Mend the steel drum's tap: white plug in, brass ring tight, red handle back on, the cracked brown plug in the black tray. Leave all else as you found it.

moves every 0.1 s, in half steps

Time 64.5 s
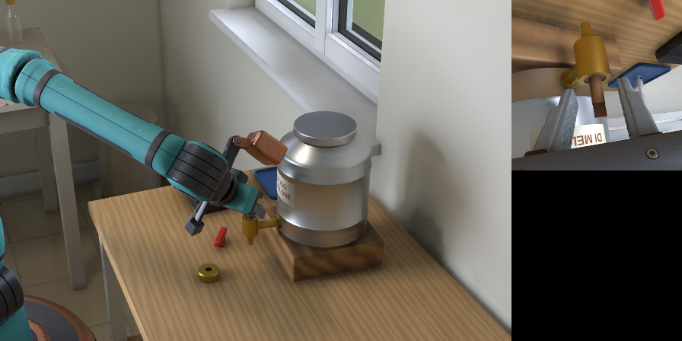C530 R497719599538571559416500554040

hold
R498496503500500500460
hold
hold
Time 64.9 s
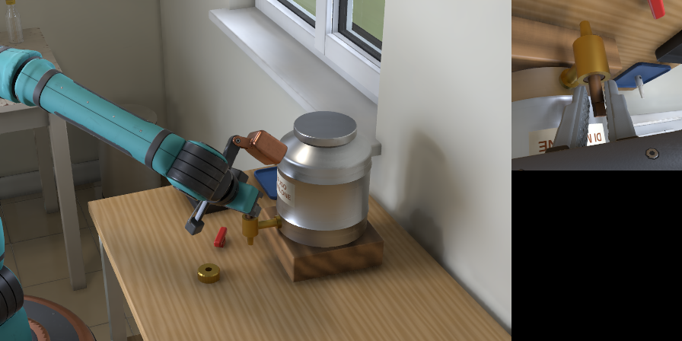C530 R497719599538571560416500554016

R499498502
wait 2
R499498502500504500500
R496496502500522500500
R496492502500548500500
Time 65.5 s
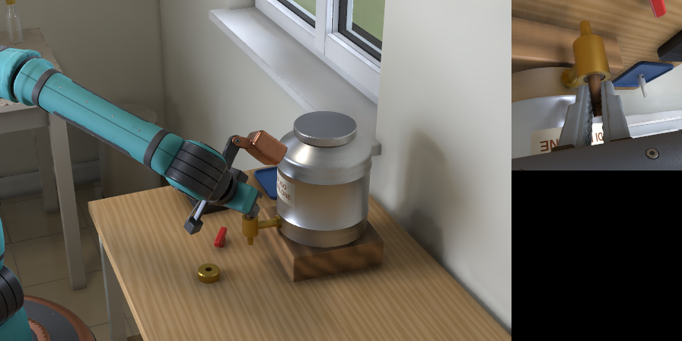C530 R497719599541571558419499558010

R496488502498578499500
R497484500498598499500
R497480500500604500500
R498478499501602498500
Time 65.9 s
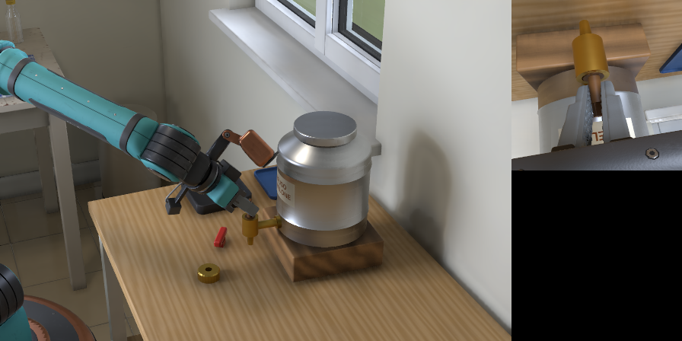C530 R497719599560572535450500587010

R501476498500594497500
R501478498500586497500
R501478498501578496500
R501480498499570494500
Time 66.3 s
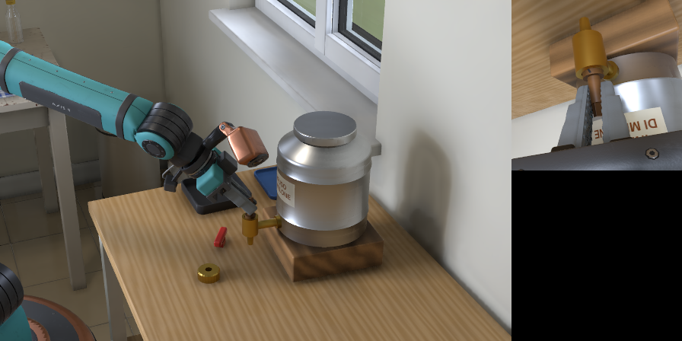C530 R498717598569573499501500600010

R500480497499566494500
R500480497499562494500
R500480497499562494500
R500480497499564494500
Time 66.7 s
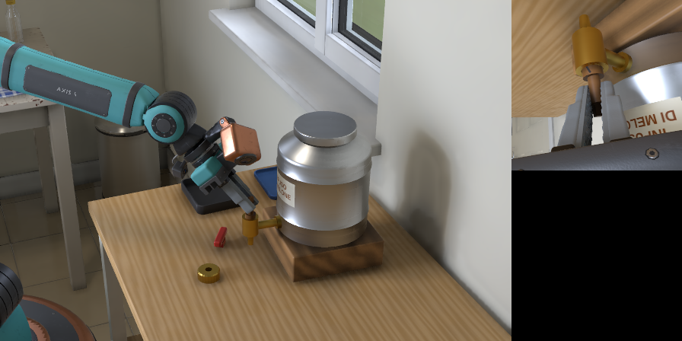C530 R498717597565572476534501594010

R498480499498566496500
R498480499499564494500
R496482499499554494500
R496482499499522494500
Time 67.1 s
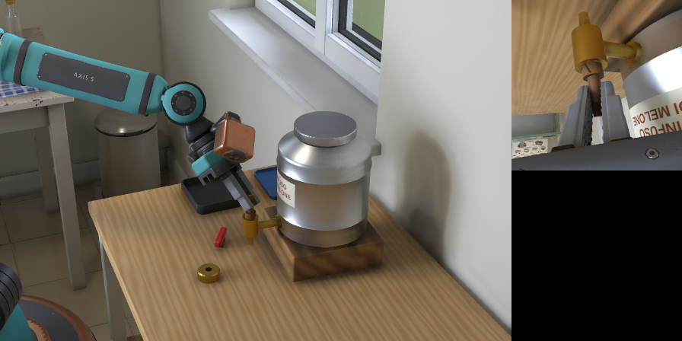C530 R497716597554572457562501579010

R496484499498486496500
R497482500500458497500
R499482502498442499500
R499480502498440499500
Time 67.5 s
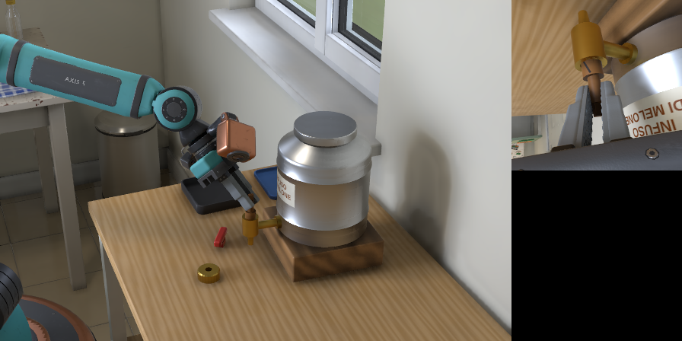C530 R498715597562572469545500589010

R499482502498440496500
R498482503498442496500
R499482504498442496500
R499482504498438496500
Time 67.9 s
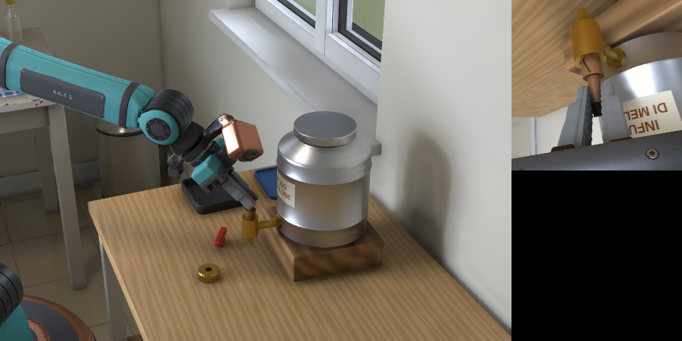C530 R498714598568572490516500599010

R499480504498432496500
R500478503500422497500
R500478503501414496500
R500478503501404496500
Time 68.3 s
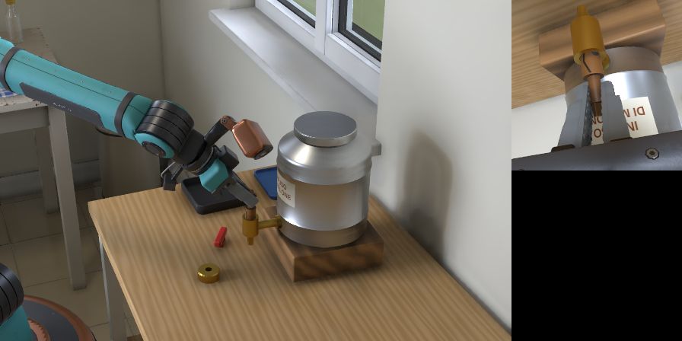C530 R498713598566573518475499597010

R496480502502398494500
R495482504502402494500
R492482504502414494500
R494488505502440497500
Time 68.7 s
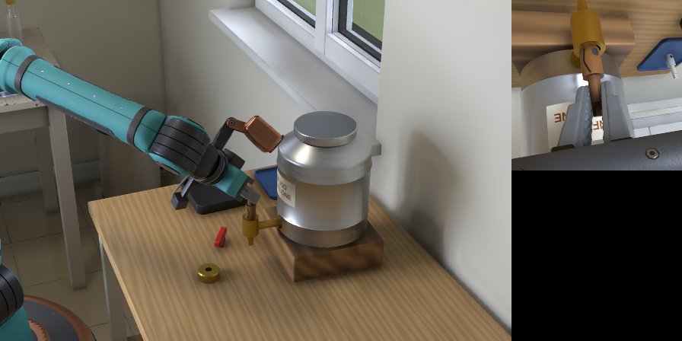C530 R498711599553572546435500576010

R494488505
R496488505
R498482503500494500500
R498484503
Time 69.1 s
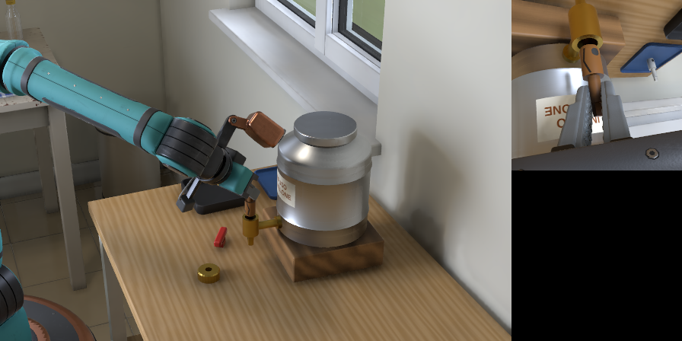C530 R497709599546571553425500566010

hold
hold
hold
hold
R495484511
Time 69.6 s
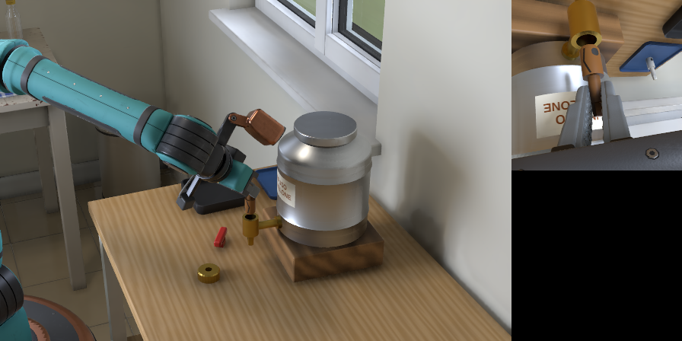C530 R497708599546571554424500565010

R490472527500502500500
R481464560500506500500
R470466592500508500500
R462476616500510500500
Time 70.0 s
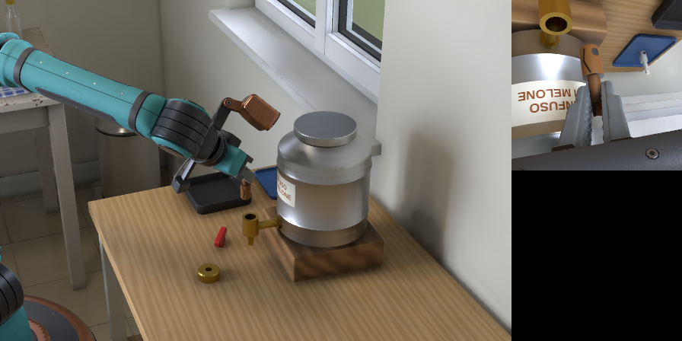C530 R494704608547571552426499567010

R458486628500512500500
R457496632500514500500
R458506635501516498500
R456514634501516498500
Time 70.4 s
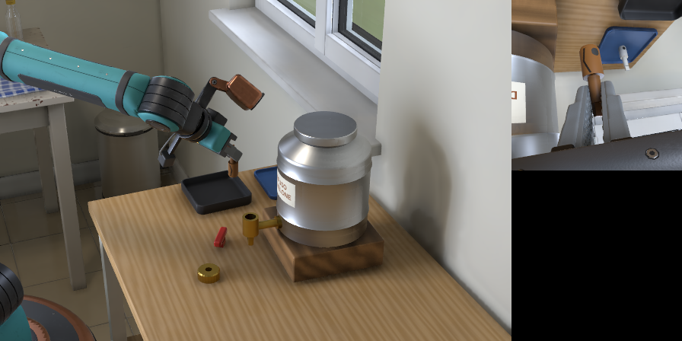C530 R488704629551571548432500573010

R457522632501516498500
R458534628500516500500
R459546624500514500500
R460562615500514500500
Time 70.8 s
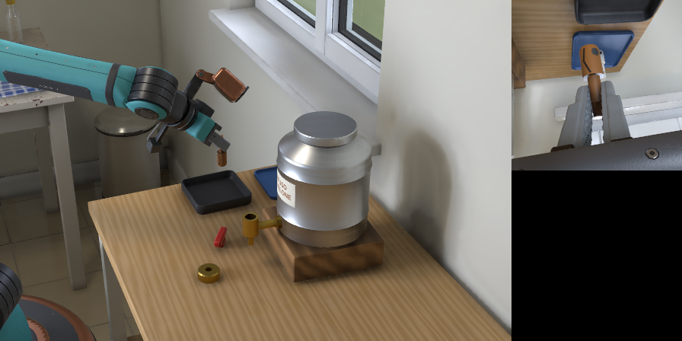C530 R482708646555571544437500578010

R465574601500512500500
R473582577500510500500
R481582553501508498500
R489570529
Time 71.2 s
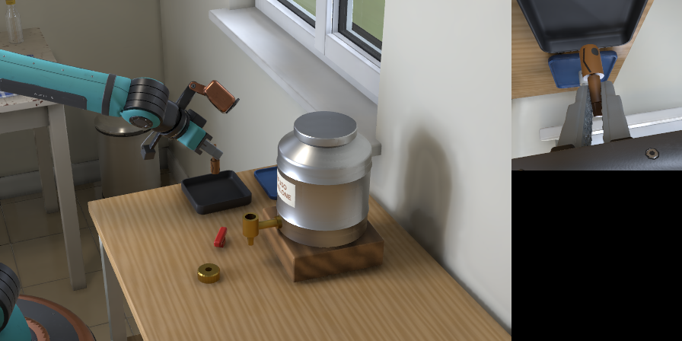C530 R478721660557571541442500582010

R492554514
R495532504
hold
hold
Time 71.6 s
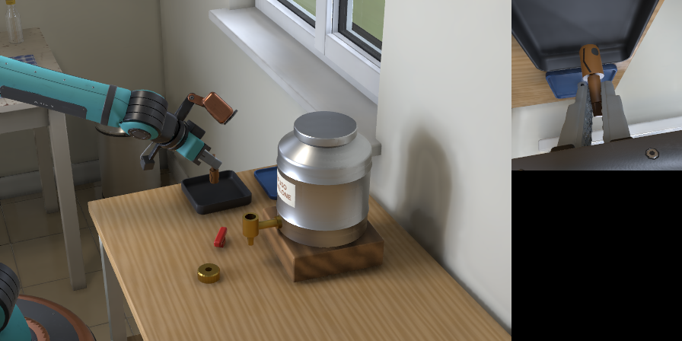C530 R477728662558571540443500582010

R497500500
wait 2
R499512502
R499524502
R499534502
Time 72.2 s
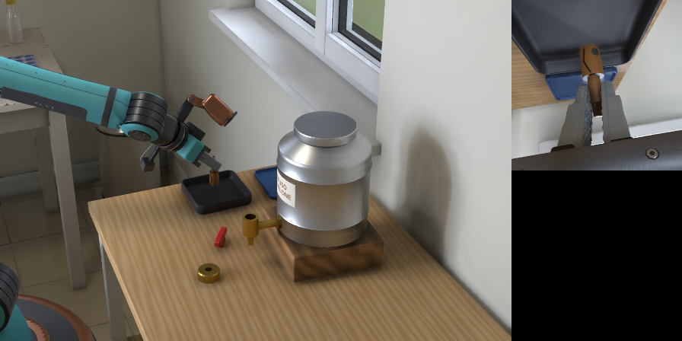C530 R477730662558571540443500582010

R497534500
R498532499
R498526499
R498518499
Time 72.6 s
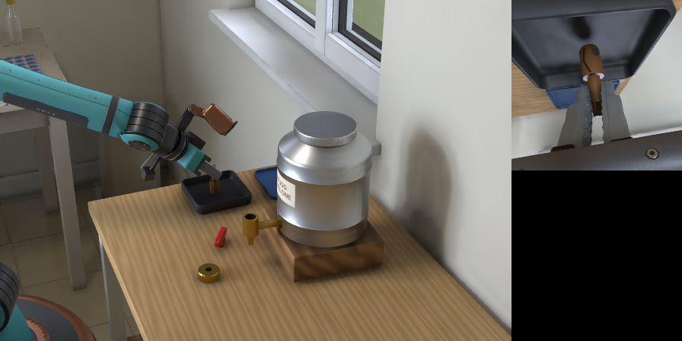C530 R477735662558571540443500582010

hold
hold
hold
hold
R499498502499500502529
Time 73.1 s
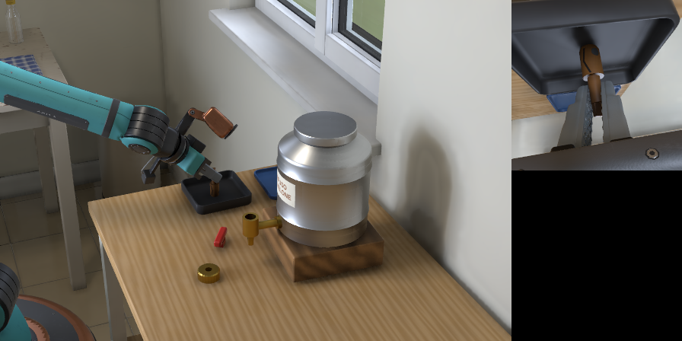C530 R477736662558571540443500582010

hold
hold
R498498499
R497496498
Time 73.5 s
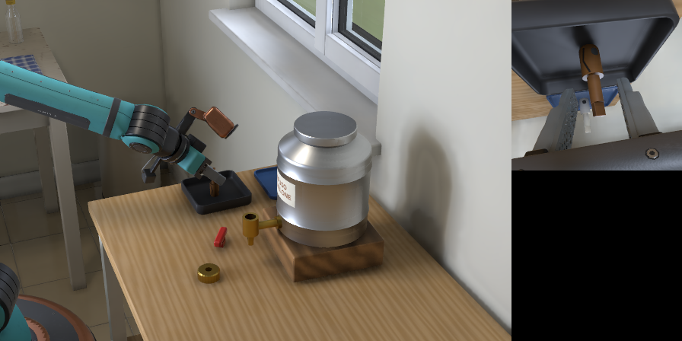C530 R477736662558571540443500582039

R486484492
R475468484
R473454480
R484444481
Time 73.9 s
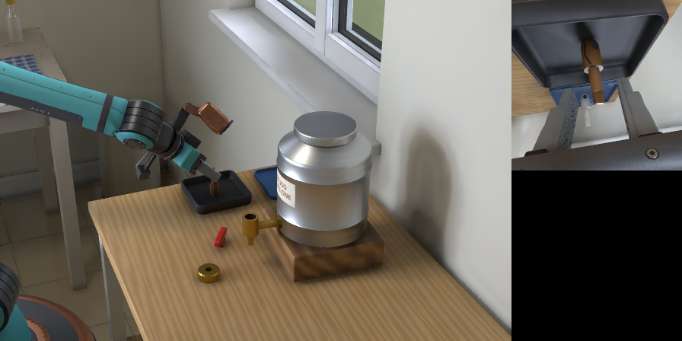C530 R474732660558571540443500582039

R522442491
R564444505
R603462519
R623480528
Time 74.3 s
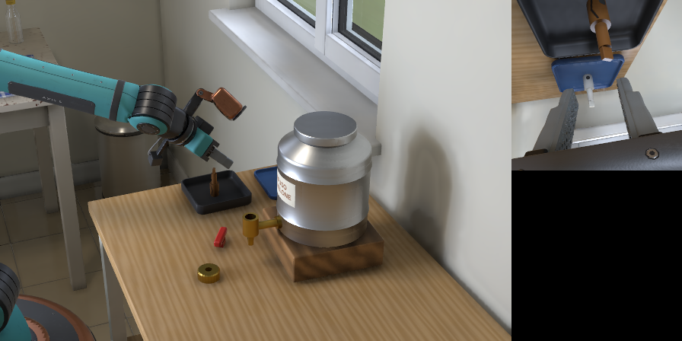C530 R484724660557571540443500582039

R624502531501500498500
R610514529
R585518523
R563516516
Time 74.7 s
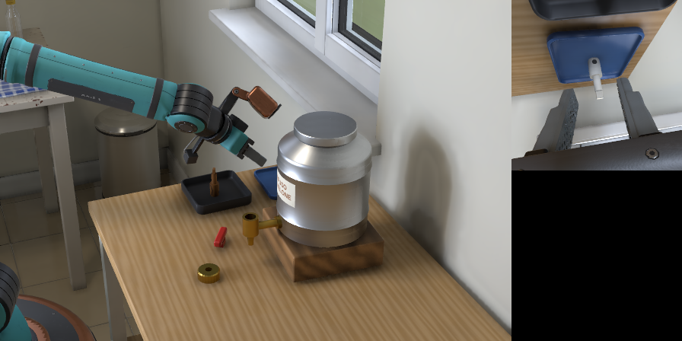C530 R501727665557571540443500582039

R537510510
R518504506
hold
hold
hold
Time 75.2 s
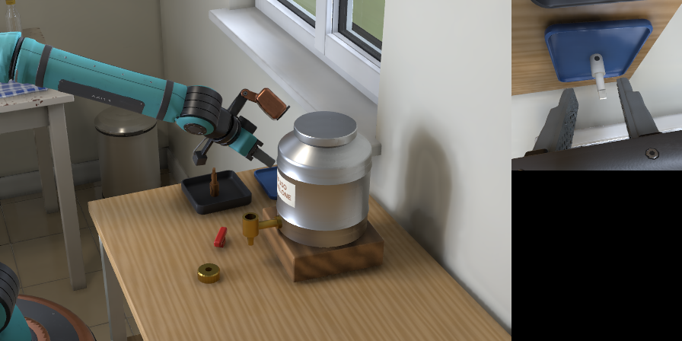C530 R504728666558571540443500582039

R511504508
R527510517
R551520532
R566530541
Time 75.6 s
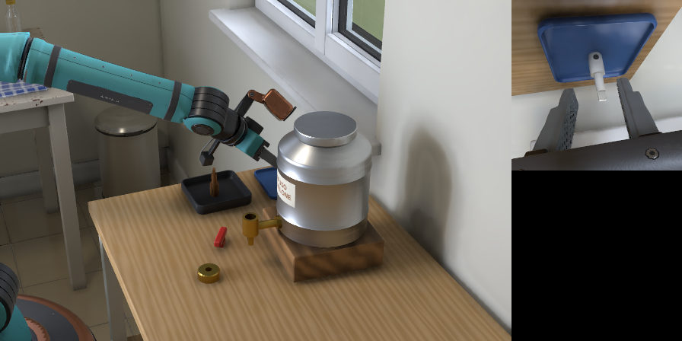C530 R509730669558571540443500582039

R571534545
R565534543
R551528535
R535520526
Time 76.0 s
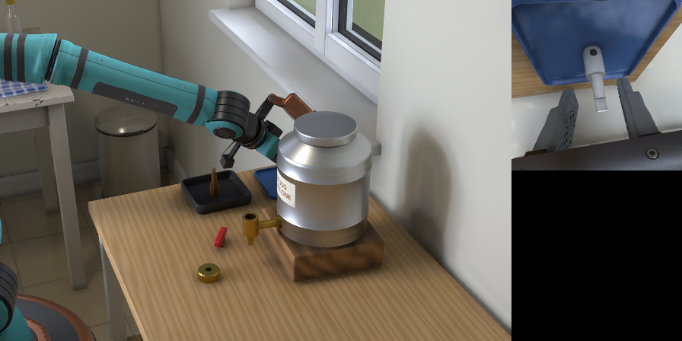C530 R519735676558571540443500582039

R520512517
hold
hold
hold
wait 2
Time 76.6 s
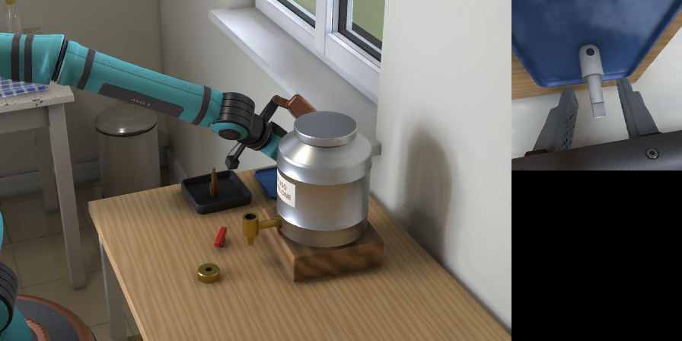C530 R521737677558571540443500582039

R498498499
R500498497
hold
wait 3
R498498499500500500460
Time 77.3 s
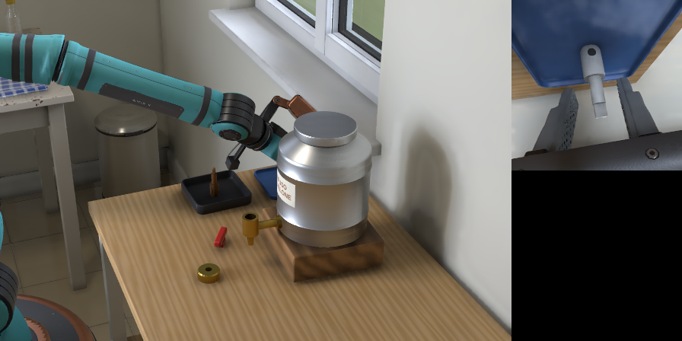C530 R521737677558571540443500582039

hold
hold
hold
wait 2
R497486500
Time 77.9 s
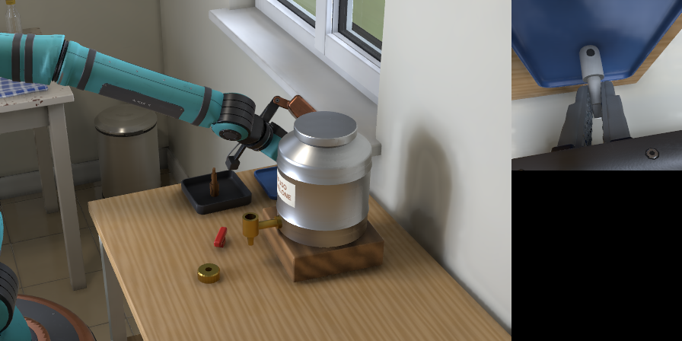C530 R521737677558571540443500582010

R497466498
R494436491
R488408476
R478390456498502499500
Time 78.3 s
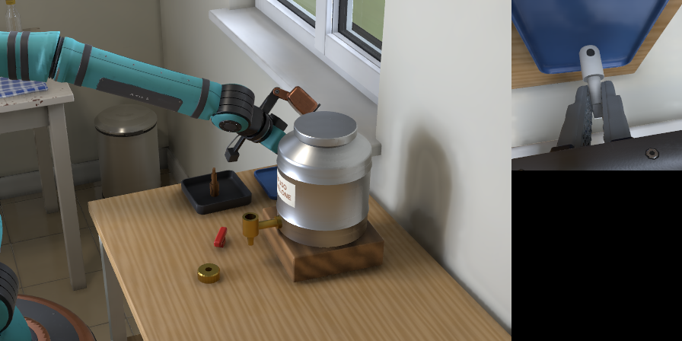C530 R521730676558571540443500582011

R468390432
R459398410
R454414394500502500500
R451428384500504500500
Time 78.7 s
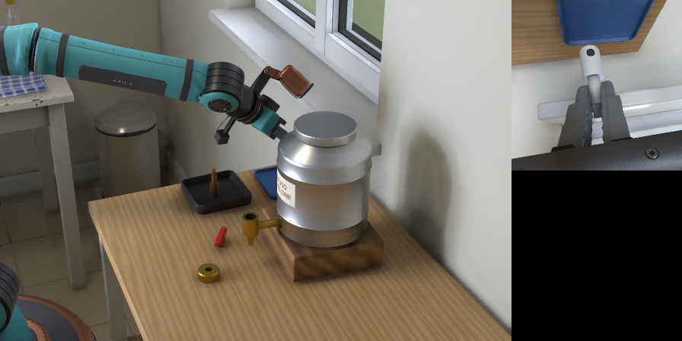C530 R515714664558571539444500583010

R450440379
R449450373500504500500
R451460367
R452468366500504500500
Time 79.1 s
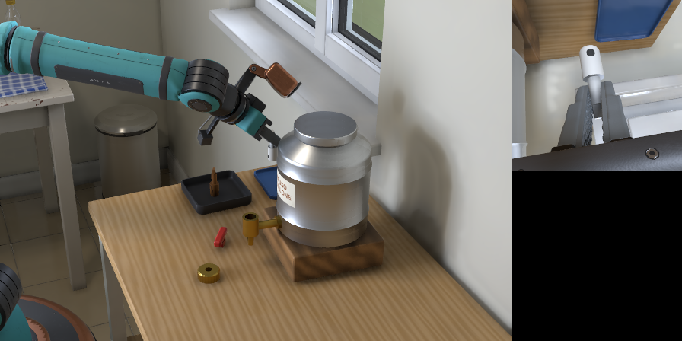C530 R508705644559571539445500584010

R456476364
R459480363
R461488360
R466496361500504500500
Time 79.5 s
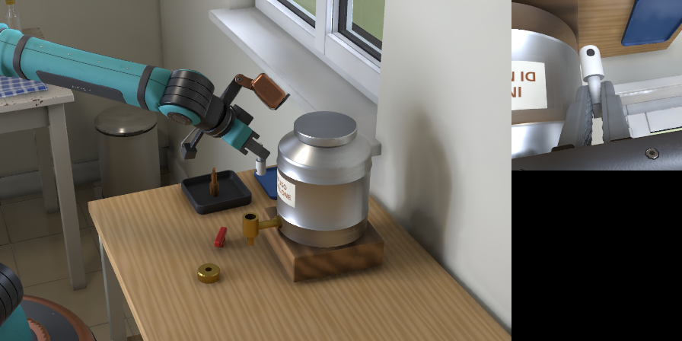C530 R502702623560571538446500584010

R469506363
R474516379
R481526404
R487534436
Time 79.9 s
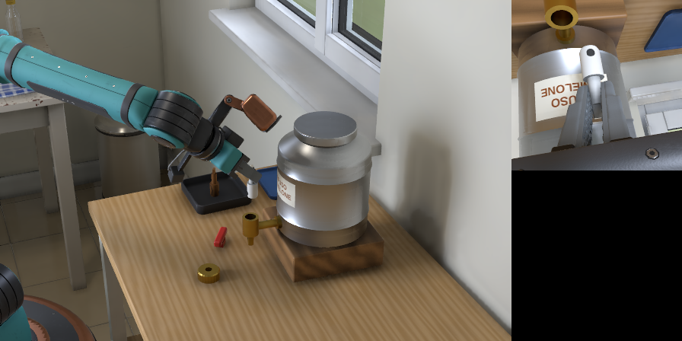C530 R498704603560570538447499585010

R492536464
R495530484
hold
R497508500
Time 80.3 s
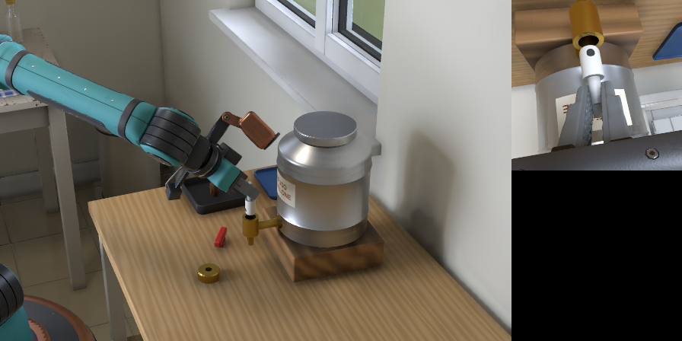C530 R498709598560571537448500585010

hold
hold
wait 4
R499496504
hold
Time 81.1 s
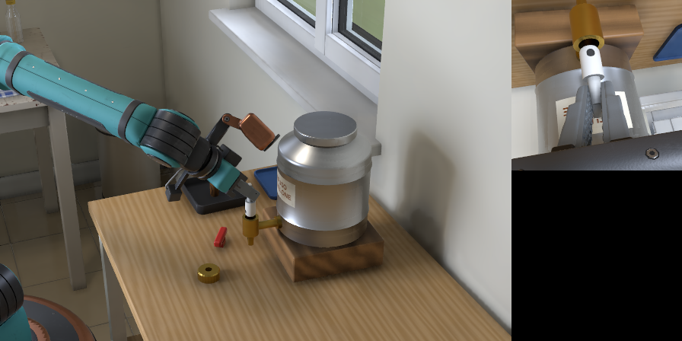C530 R498710598560571537448500585010

hold
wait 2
R497500500
R497504500
R496506499
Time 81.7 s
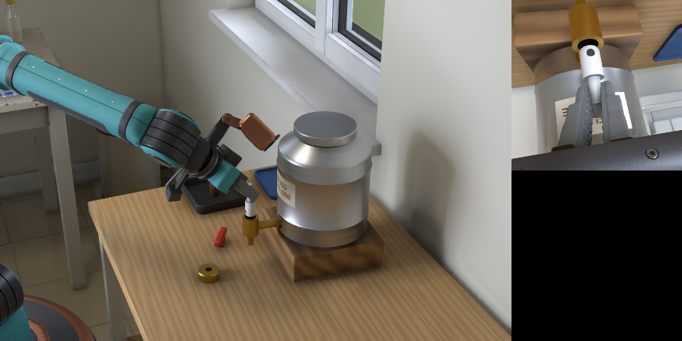C530 R498710599560571537448500585010

R497510500
R496510502
R496512502
R499512502
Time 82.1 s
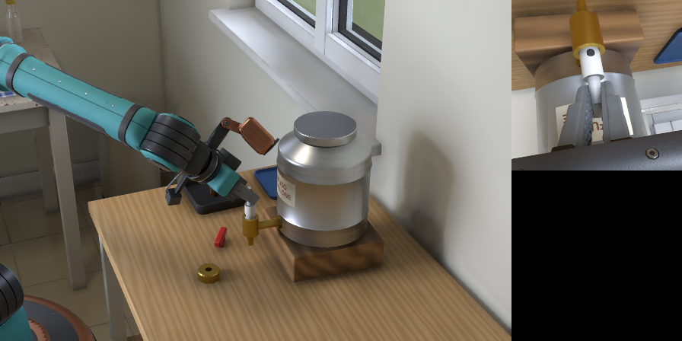C530 R497712598560571537448500585010

R499514502
R499514502
R497514500
R497518500
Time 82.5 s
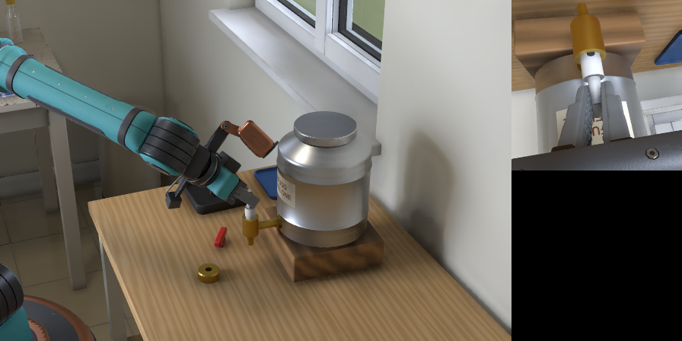C530 R497714598561570537448500585010

R499522502499500502500
R499522502
R499522502
R499526502
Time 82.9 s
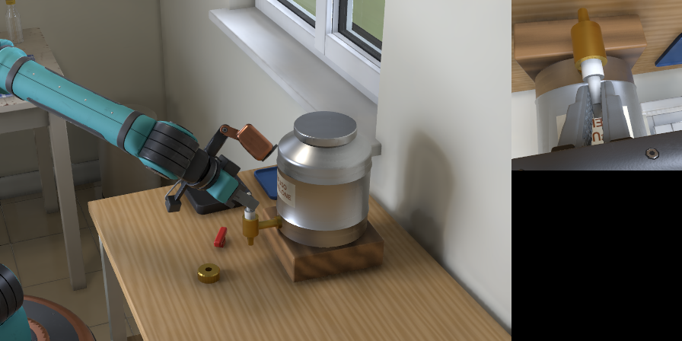C530 R497715598561570537448500585010

R499528502
R499528502
R499528502
R499528502
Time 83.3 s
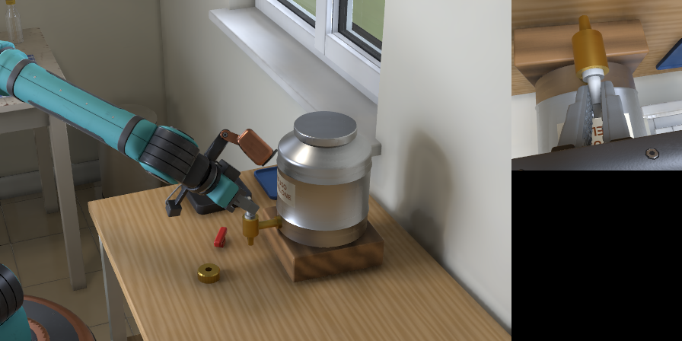C530 R497717598561570537448500585010

R499528502
R499526502
R499524502
hold
R499516502
R499512502
R499506502
R499502502
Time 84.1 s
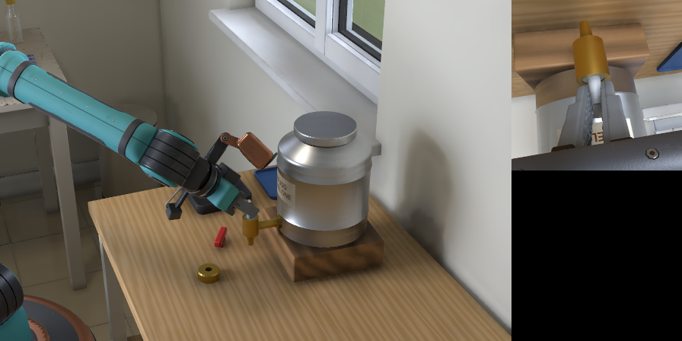C530 R497719599561570537448500585010

R499498502
hold
hold
hold
R497498500499500502530
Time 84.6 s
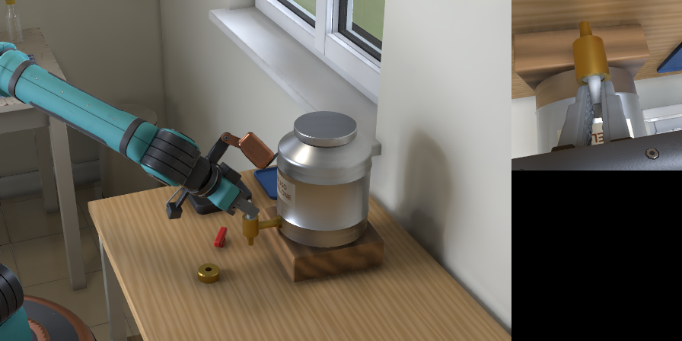C530 R497719599561570537448500585010

hold
hold
hold
R492496497
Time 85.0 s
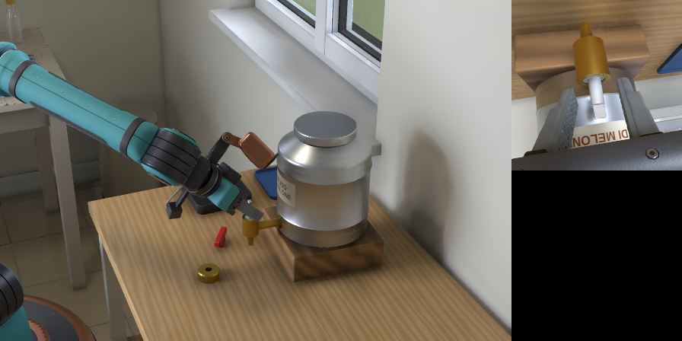C530 R497719598560571537448500585040

R480494490
R461494479
R439496465500496500500
R423506453500490500520
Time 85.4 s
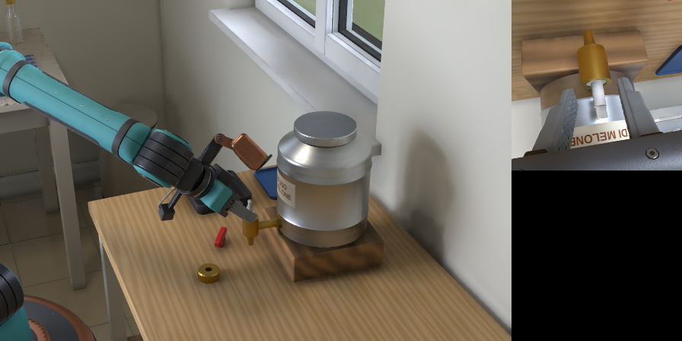C530 R493719596560571537447500585040

R413528446500482500500
R409548441500476500500
R412566440500470500500
R418572442500468500500
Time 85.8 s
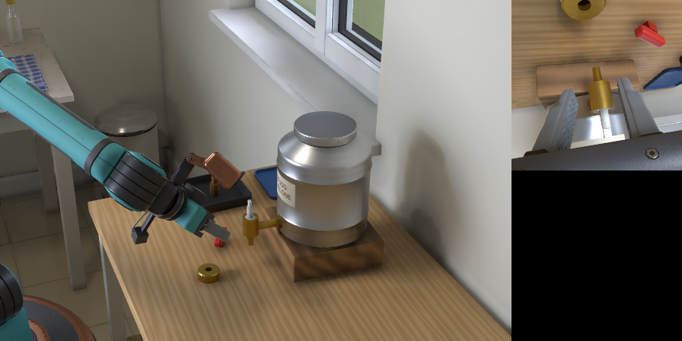C530 R480725586556571543438500579040

R429572448500472500500
R442564457500478500500
R456550468499484502500
R469534478
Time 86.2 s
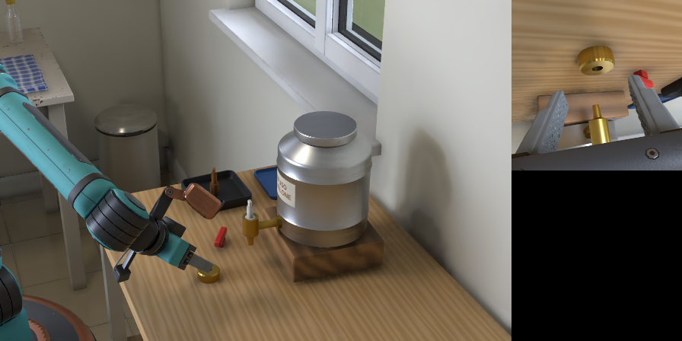C530 R471734579550570550429500571060

hold
R491508496
hold
hold
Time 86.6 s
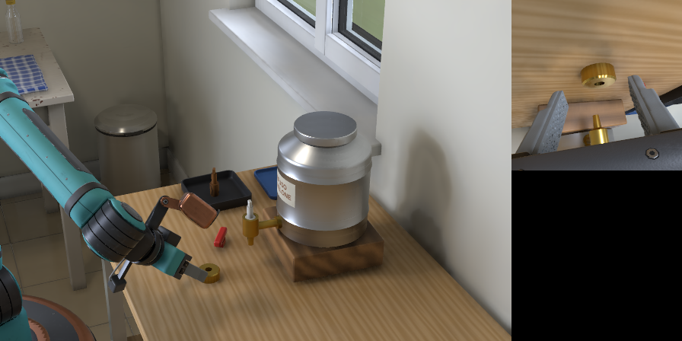C530 R468738577548571551427500568060

hold
R509508514
R521518525
R536530539
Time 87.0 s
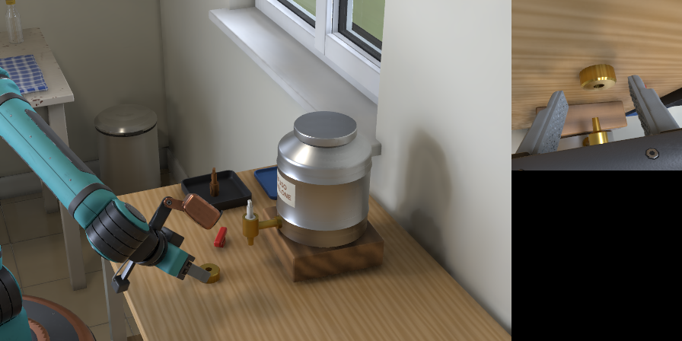C530 R469739578548571551427500568060

R544536545
R541532542
R531526535501500498500
R518514523
